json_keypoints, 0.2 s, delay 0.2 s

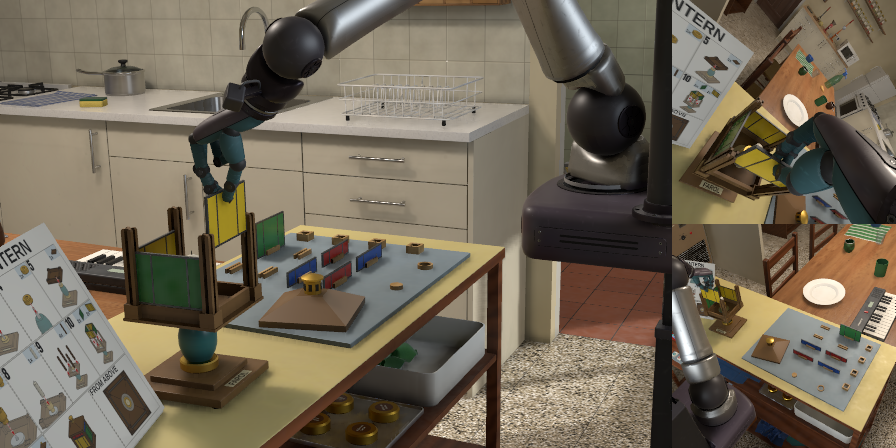R 481 422 1151, 8 -14 -99, 100 1 8, 0, tips 14 38 124, 23 51 126, 6 53 125, -10 42 56, -22 41 51. Base. Camera -282 1546 1460, 45 -86 -26, -89 -46 -3
{"arm": {"points": [472.0, 439.1, 1269.8, 471.3, 421.9, 1150.6, 491.2, 422.1, 1152.1], "thumb": [14.5, 38.4, 123.7], "index": [23.2, 51.5, 125.5], "middle": [6.4, 53.3, 124.8], "ring": [-9.8, 42.4, 55.8], "little": [-21.9, 41.4, 50.8]}, "base": [0.0, 0.0, 0.000]}

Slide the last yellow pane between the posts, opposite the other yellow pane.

{"arm": {"points": [471.3, 438.9, 1209.5, 470.6, 421.6, 1090.3, 490.6, 421.9, 1091.9], "thumb": [17.0, 54.2, 117.6], "index": [21.3, 41.9, 121.5], "middle": [6.0, 46.4, 121.6], "ring": [-9.9, 41.9, 56.0], "little": [-21.2, 40.6, 51.2]}}
